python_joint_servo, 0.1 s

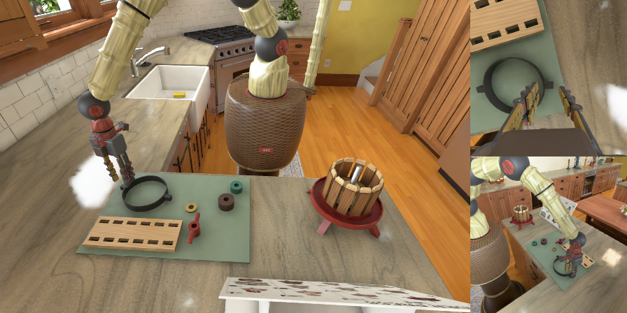R joints 55 36 34 73 1 37 -41, 419 -535 70, 0 0 -100, -26 -97 0, 46. Torso joints 413. Base. Camera 1028 -127 653, -79 -1 -62, -2 100 1
arm.servo_j([0.965, 0.620, 0.592, 1.267, 0.022, 0.644, -0.722])
arm.gripper.move(0.046)
torso.move(0.413)
base.move(0.000, 0.000, 0.000)

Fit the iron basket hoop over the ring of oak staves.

arm.servo_j([0.962, 0.645, 0.599, 1.254, 0.024, 0.617, -0.728])
